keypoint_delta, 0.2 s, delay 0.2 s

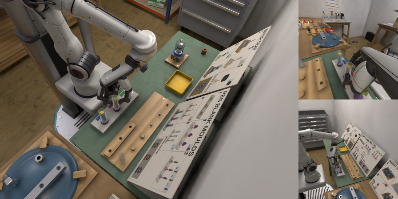R -106 740 424, 4 89 -46, -100 0 -8, 9, tips 24 44 154, 27 85 157, 9 64 89, -15 61 79, -31 60 72. Camera 802, 5 85 52, 100 -6 0

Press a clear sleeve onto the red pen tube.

R500497501490500498508500500t502508497i499491495m500501498r500501499l500500499
